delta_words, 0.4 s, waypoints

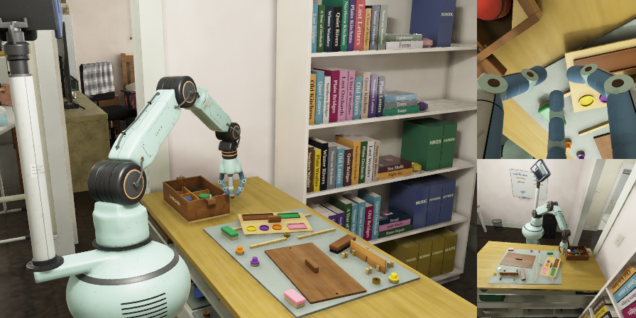R -28 665 1820, 6 100 4, 84 -3 -53, 26, tips 0 -21 147, 18 11 146, -18 10 147. Base. Camera 1586, 0 28 96, 100 1 0

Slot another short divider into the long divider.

R right 120 down 4 near 93 tipnear 1 ccw 16 tipright 3 close 1t500500500i500500501m500500500 B500500500
